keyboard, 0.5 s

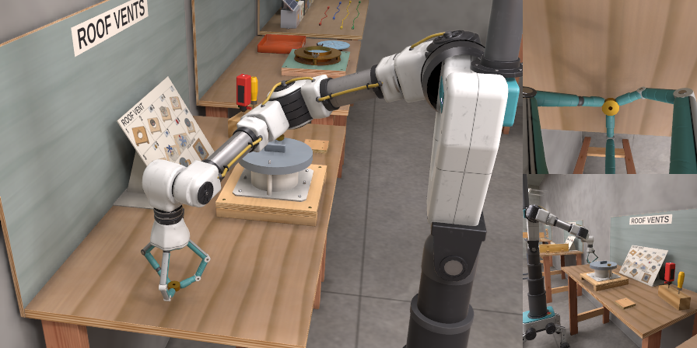R -192 840 1107, 0 100 0, 80 0 -60, 21, tips 0 -16 165, 15 9 166, -15 9 166. Base. Camera 850, 0 43 90, 100 0 0

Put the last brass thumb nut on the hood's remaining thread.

> d63 r45 w113 q11 x15 index 0 0 -1
